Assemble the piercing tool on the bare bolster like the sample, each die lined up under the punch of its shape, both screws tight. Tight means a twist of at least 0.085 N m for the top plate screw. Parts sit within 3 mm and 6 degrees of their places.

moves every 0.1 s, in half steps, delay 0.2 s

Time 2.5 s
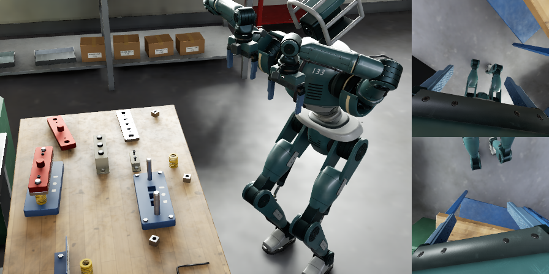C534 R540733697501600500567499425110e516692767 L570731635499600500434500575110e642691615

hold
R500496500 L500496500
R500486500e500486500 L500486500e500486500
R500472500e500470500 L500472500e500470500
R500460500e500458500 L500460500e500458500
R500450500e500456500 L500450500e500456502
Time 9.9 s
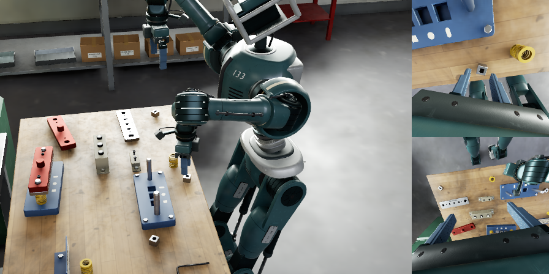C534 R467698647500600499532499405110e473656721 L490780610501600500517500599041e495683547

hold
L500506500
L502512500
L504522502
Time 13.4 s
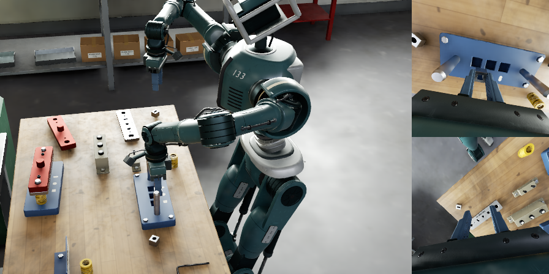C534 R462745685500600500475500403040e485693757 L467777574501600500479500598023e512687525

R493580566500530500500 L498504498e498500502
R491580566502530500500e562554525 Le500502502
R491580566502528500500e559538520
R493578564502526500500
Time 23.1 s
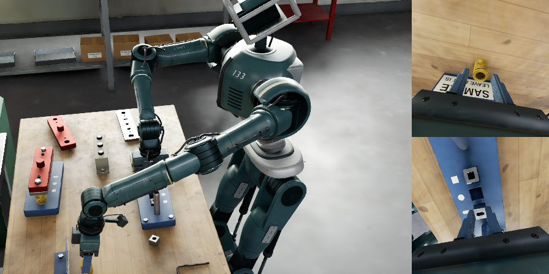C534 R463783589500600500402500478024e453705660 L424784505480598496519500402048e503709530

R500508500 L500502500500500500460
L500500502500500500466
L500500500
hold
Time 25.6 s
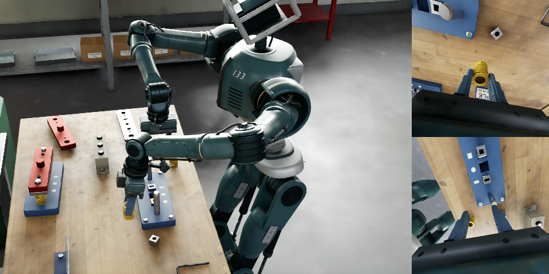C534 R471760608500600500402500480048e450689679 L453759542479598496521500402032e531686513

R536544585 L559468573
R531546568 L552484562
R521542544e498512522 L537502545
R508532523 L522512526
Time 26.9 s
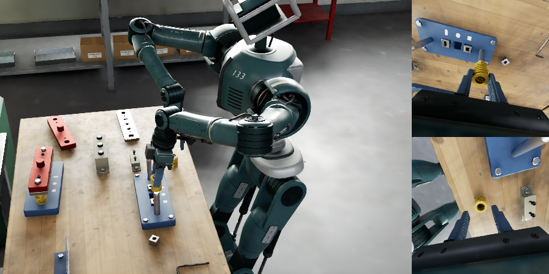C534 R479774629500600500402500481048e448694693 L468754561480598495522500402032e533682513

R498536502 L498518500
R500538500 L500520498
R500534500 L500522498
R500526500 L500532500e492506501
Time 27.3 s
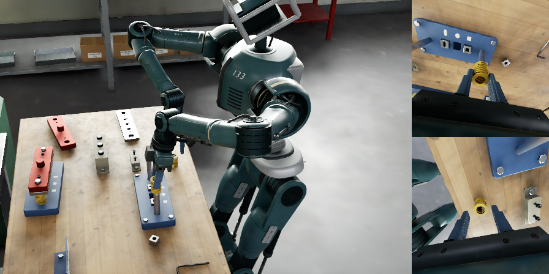C534 R479781629500600500402500481048e447699692 L468757560480598495522500402032e532683513

R500516500500502500460 L500540502e488512501
R500508500500502500460 L500548500e486516501
R500502500500500500460 L500552500e486518501
R500500500500500500467 L500554500
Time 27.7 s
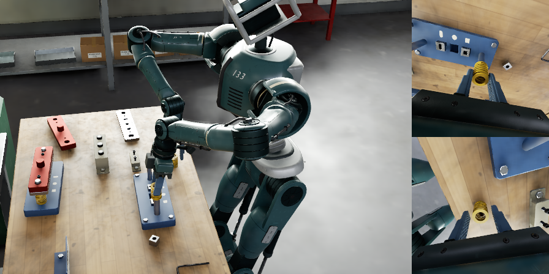C534 R479785629500600500402500482037e447701691 L468764560480598496522500402032e530686514

L500550500e488534497
L500542500e492536495
L500532500e494528498
L500520500e498518498
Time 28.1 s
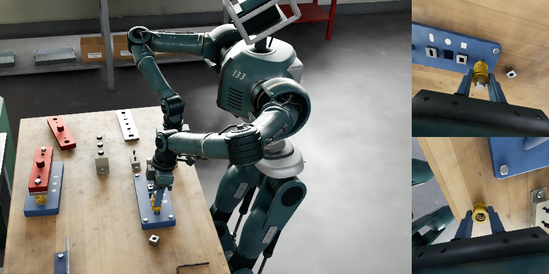C534 R479786629500600500402500482031e447701691 L468775560480598496522500402032e527692513

L500510500e498506500
Le498500500
hold
hold
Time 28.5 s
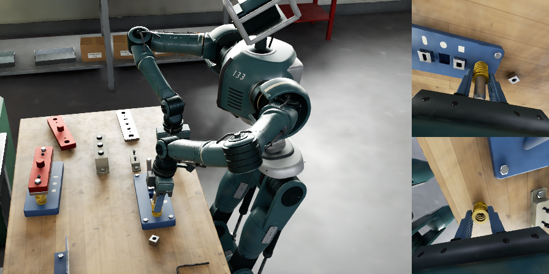C534 R479785629500600500402500482031e447701691 L468779561480598496522500402032e527694513

hold
L500504500500500500510
L500504500500500500509
hold
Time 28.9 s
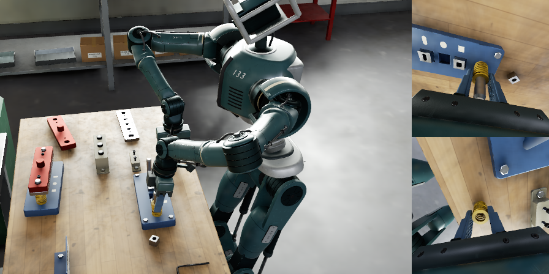C534 R479786629500600500402500482031e447701691 L468779561480598496522500402032e527694513

hold
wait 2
L500490500
R500498500 L500476500
R500492500 L500456500
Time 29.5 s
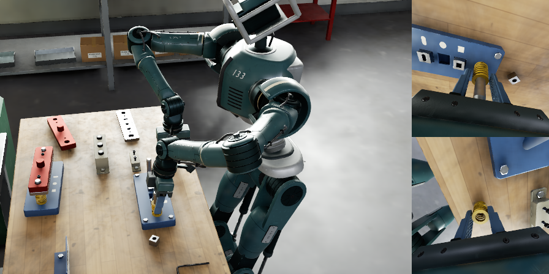C534 R479786629500600500402500482031e447701691 L468779561480598496522500402041e527694513

R498480496 L500436500
R491462487 L500418500
R484444477500498500500 L498410498500502500500
R473432462 L499424490500508496500
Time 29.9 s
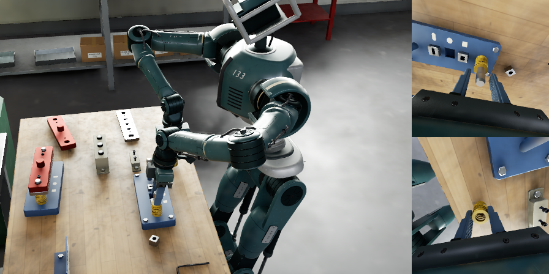C534 R478781628500600500402500482031e447699691 L468766560479598496522500402041e531689512

R466428451 L499448482500514494500
R462428443500498500500 L500484468503522492500e523496494
R460430441 L499514456503530490500
R460432439500498502500 L500532450501534488500
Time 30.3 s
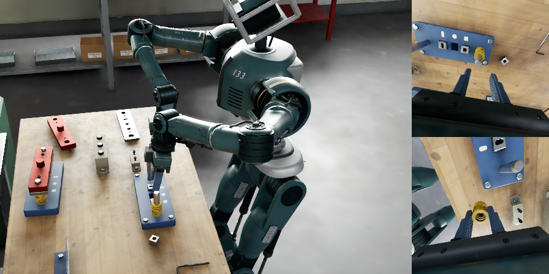C534 R472767619501600500402501480031e448692688 L468755557482598498512500401041e536685511

R460434441 L500536450499536488500
R462450445e509480459 L500536450499536488500
R467470453500498500500e509486461 L502536448499536488500
R476496466 L502538448497536490500
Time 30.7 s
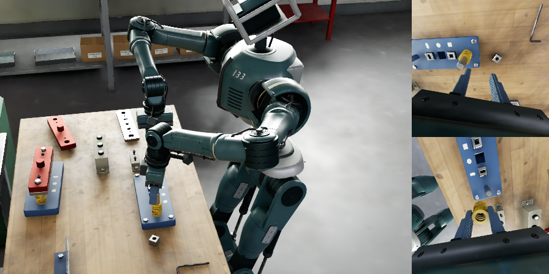C534 R464753606500600500402500479031e450687680 L468762546491600501487500401041e537690510

R486510479 L502544452497534490500
R495510492 L499554464497526492500
R498504498 L500564476498516494500
L501558488498508498500
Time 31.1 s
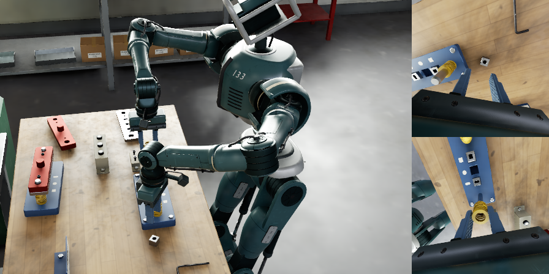C534 R461754601500600500402500478031e451687675 L468771536499600501465500406041e536694509

L500542496
L500522500
hold
hold
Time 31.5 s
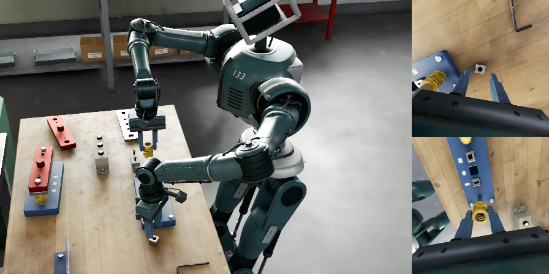C534 R460754601500600500402500478031e451687675 L468781535500600500461500408041e534697510

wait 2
R500502500 L498508502
R502506500 L498518502
R502514500 L500530500
R502518500 L500536500e490508503
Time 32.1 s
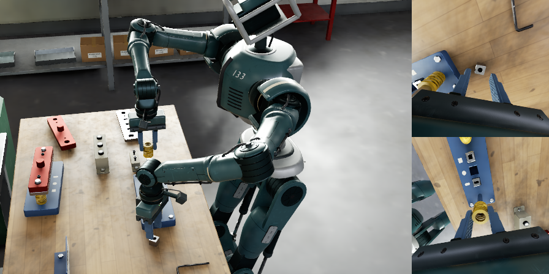C534 R461754601500600500402500479031e451688675 L468782535500600500461500408041e533698510

R502520500 L500532500e488504505
R500522502 L500520500500500500460e492502503
R500532502 L500508500e500502500
R500540500 Le500500500
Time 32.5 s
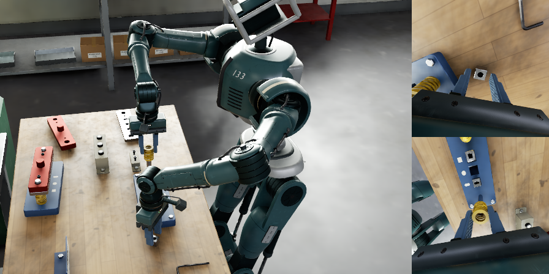C534 R461758601500600500402500479031e450690675 L468788535500600500461500408040e531700511

R502548500
R500552500
R502554500
R500552500
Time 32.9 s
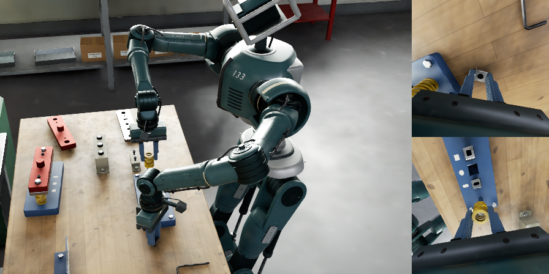C534 R461767601500600500402500479031e450695674 L468789535500600500461500408024e531700511

R500542500
R500532500
R500520500 L500500500
R500510500
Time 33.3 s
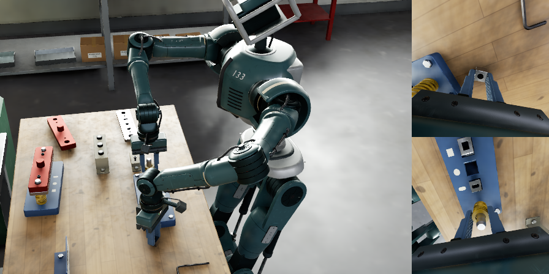C534 R461777601500600500402500479031e449700672 L468789535500600500461500408024e531700511

hold
hold
R500504500500500500510
R500504500500500500509
hold
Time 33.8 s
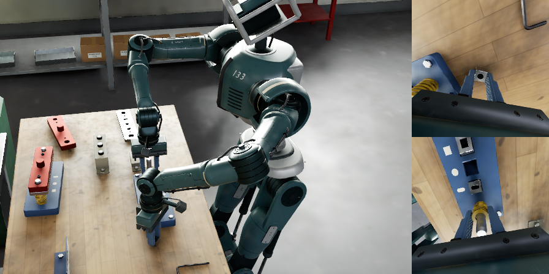C534 R461779601500600500402500479031e449701672 L468789535500600500461500408024e531700511

hold
hold
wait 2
R500488500 L500492500
R500476500 L500478504500502500500
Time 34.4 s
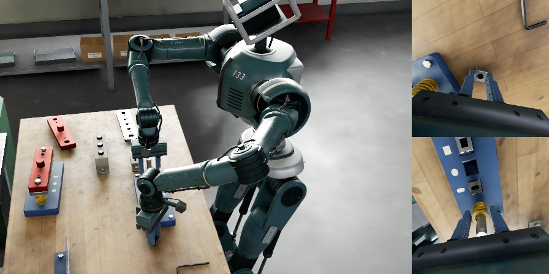C534 R461779601500600500402500479040e449701672 L468789535500600500461500408024e531700511

R498462506 L499454512500508500500
R495458518500500500532 L498434522500512500500
R487468543 L496416530500518500500
R479484569500498500500 L495408536500522500500
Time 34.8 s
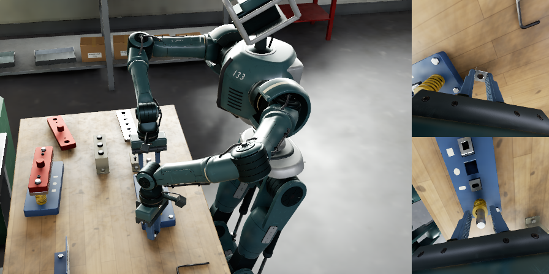C534 R460772603500600500402500479041e449697675 L468780537500600500457500410024e533696510

R471500590 L495404540500524500500
R468508602500496500500e499492598 L497406542500524500500
R468514606 L497420544500526500500
R468514606 L494440548500528498500
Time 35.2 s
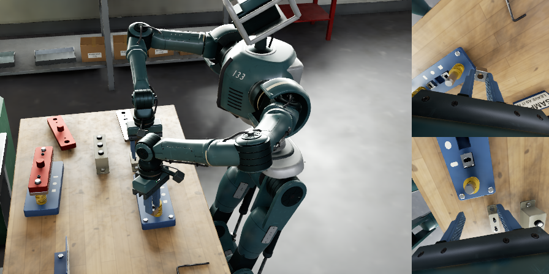C534 R455771620500600499403500477072e448695692 L467761545500600500443500418024e533689511

R468514606502498498500 L494468554500530498500
R466512606502496498500 L494488558500534500500e468484520
R468514606 L496502560500536500500e466490520
R468514606500498500500 L494508560502536500500e464494521
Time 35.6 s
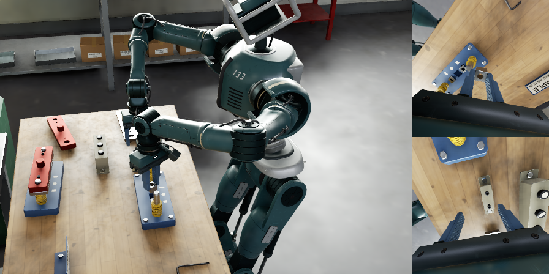C534 R447774642500600500403500475072e451696714 L466752556500600500426500433024e528685515

R468514606500498500500 L494520560502534500500
R466512604502496500500 L494534556500532500500
R466512604e549508572 L496556552500530500500
R468514604502498500500e553508570 L496576548500528500500
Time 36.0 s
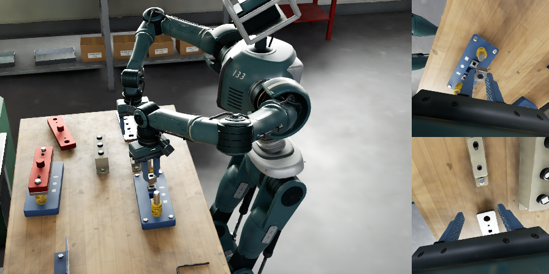C534 R440777664500600500404500473072e460698733 L464756569500600500411500453024e520685520

R468514602500498500500e552510560 L497586544500528500500
R471512594 L497580542500526502500
R477508572502498500500 L498562532502518500500
R486506547502498500500 L499540520502512500500
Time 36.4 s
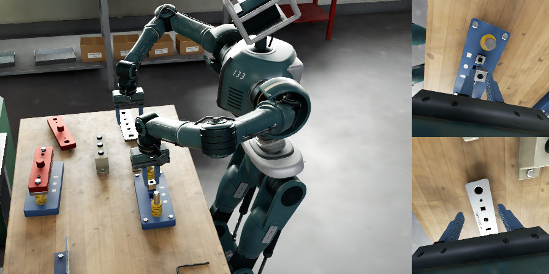C534 R433780685500600499404500472072e471701746 L464773579500600500404500472024e510692525

R492504521 L497520508
hold
R500500500
hold
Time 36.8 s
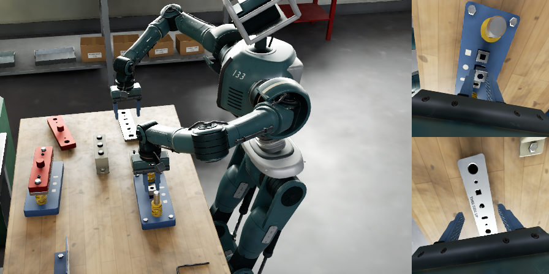C534 R431780692500600500404500471072e474701749 L463779581500600501403500478024e508695526

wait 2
R498506500 L502502502
R498516500 L504506502
R498528500 L504512504498502500500
R496534500 L504514504
